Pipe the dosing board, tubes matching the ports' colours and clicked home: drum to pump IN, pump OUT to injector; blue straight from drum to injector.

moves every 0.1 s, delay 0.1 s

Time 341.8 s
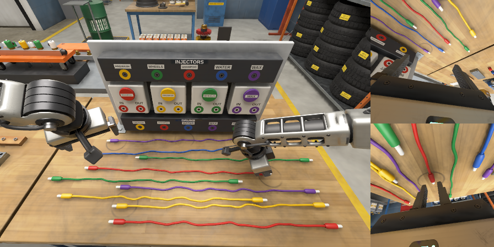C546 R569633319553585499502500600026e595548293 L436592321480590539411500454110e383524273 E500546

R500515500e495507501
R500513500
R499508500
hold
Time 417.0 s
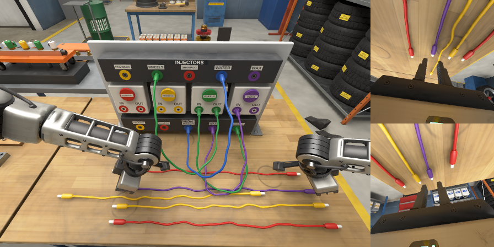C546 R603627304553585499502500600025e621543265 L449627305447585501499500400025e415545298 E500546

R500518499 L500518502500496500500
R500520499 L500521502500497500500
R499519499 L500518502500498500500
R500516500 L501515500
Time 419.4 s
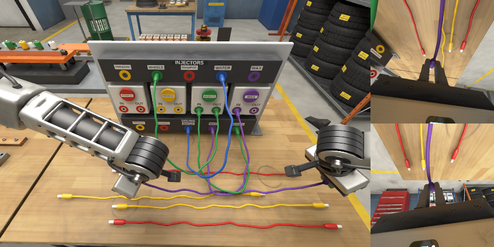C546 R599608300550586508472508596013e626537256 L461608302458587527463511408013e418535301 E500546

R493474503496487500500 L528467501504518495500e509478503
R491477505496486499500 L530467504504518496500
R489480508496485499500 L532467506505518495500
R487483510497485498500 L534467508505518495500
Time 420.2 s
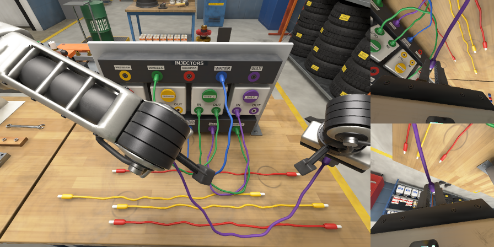C546 R588591307547586522432519571013e624532261 L491578308496584554423531444013e427516302 E500546

R481495519501482499500 L536469515505516493500
R481498521502482500500 L534471516505515493500
R481501522503481502500 L531474516504514494500
R482503523503481503500 L529477516504513495500
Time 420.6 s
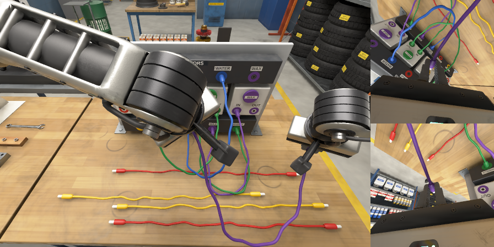C546 R580590316539585536416517551013e622532265 L505566315516580557416541465013e428512301 E500546

R482506524504481503500 L526481516504512495500
R482508525504482504500 L523484516503510496500
R481509526504482505500 L521486516503509496500
R482510528504482506500 L521488516503509495500
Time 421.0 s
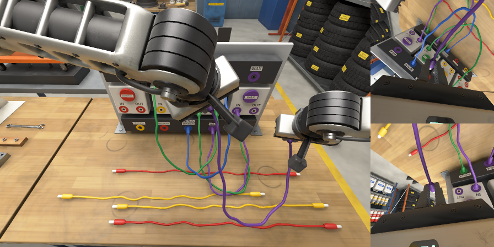C546 R572593326523584549404510527013e622533266 L516559322530576558414548481013e428511301 E500546

R482513532503483506500 L521492517503508495500
R483515536502484506500e494503511 L520496517503507495500
R486516538501488505500e491502516 L517502514502505496500
R490515538500493504500e487504520 L513507510501504497500
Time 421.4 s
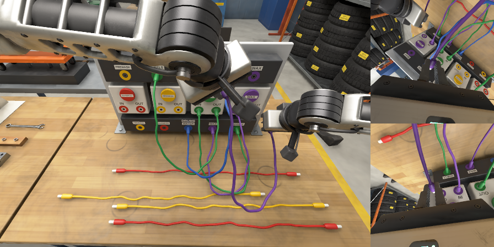C546 R565598341504584554400502505013e619534271 L524556329540571557416554492013e430514302 E500546

R494511534e487502520 L510508505500504499500
R497507528500499501500 L507506502499504500500
R500502520 L504503499499503501500
R500500511 L502500499
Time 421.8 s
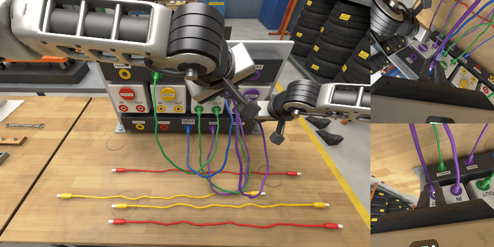C546 R563601353501584554400500502013e614534278 L527558330544572554416554496013e431515303 E500546

R500500504 L501500499
hold
L500500500
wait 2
R501500502499500500500
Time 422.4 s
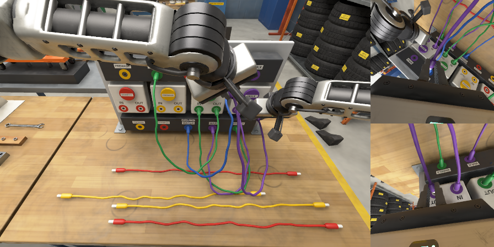C546 R563601355501584554400500502013e614534278 L528558330544572554416554496013e431515303 E500546

R501501505
R501500507
R500500507
R500500509
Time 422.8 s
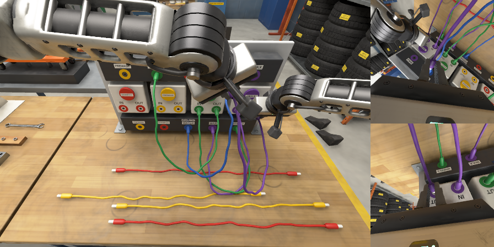C546 R563602357501585553400500502013e613534280 L528558330544572554416554496013e431515303 E500546

R500500511
R501500509
hold
hold
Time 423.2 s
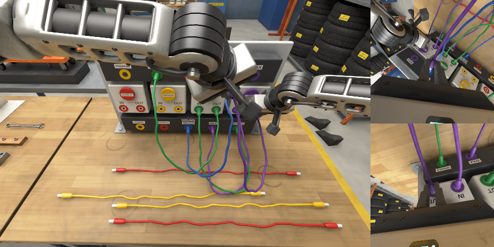C546 R563602359500585553400500501013e612534281 L528558330544572554416554496013e432515303 E500546

hold
hold
R502500511
R502499517502500499500
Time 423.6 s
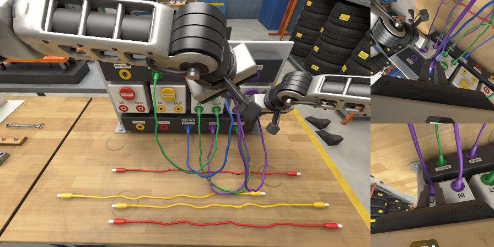C546 R563602360500585552400500501013e611534282 L528558330544572554416554496013e432515304 E500546

R502499520504501499500
R501499523507502500500
R502499522505499500500
R503498521503496500500
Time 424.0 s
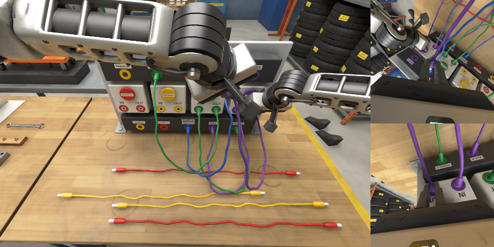C546 R563602362501585553400500502013e610535284 L528558330544571555416554496013e432516304 E500546

R502498521502499500500
R501497520502503500500
R501498509
R501499499505500500500
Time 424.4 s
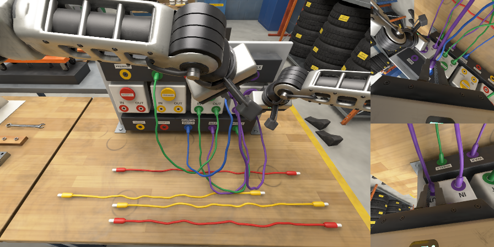C546 R563602362501587550400500502013e610534284 L528558330544572554416554496013e431516304 E500546

R501499497
hold
R500499498
R501499497 L500500499500501500500
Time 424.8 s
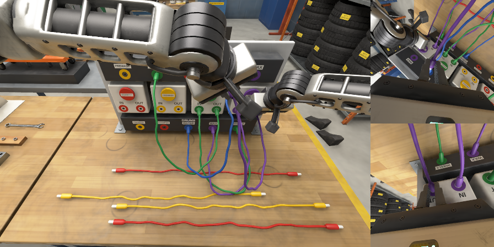C546 R563602361501585553400500502013e611534282 L528558330544572554416554496013e431515303 E500546

R501499497
hold
R500499497
R501499497500500500512
hold
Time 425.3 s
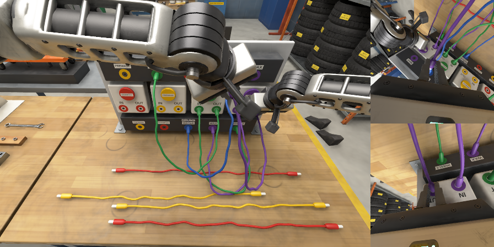C546 R563602361501585553400500501014e611534281 L528558330544572554416554497013e431515303 E500546

hold
hold
R500499498
R500492488
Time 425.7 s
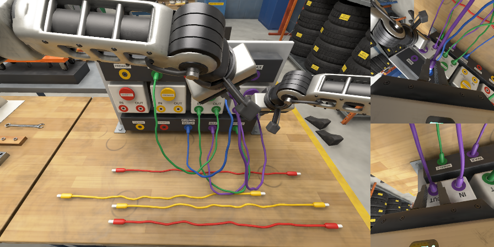C546 R564601360501585553400500501025e612534281 L528558330544572554416554497013e431516303 E500546

R503484476500499500500 L501500501
R511482467500500500500 L504500502
R520486464501502500500 L506501503
R532494468502508498500 L509502505500501500500
